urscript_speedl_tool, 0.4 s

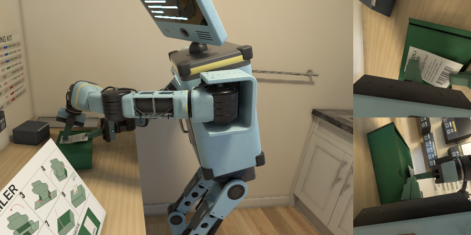R -353 512 1020, -75 11 -65, -11 -99 -5, 0. L -443 510 985, -30 95 -9, 91 31 28, 0. Base. Camera 599, 3 36 93, 100 -9 0

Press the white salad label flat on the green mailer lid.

speedl(in_tool([0.000, 0.004, 0.001, 0.00, 0.00, 0.00]), a=5) # right
rq_move(255) # right
speedl(in_tool([-0.002, 0.002, 0.006, 0.00, 0.00, 0.00]), a=5) # left
rq_move(255) # left
set_base([0.000, 0.000, 0.000])
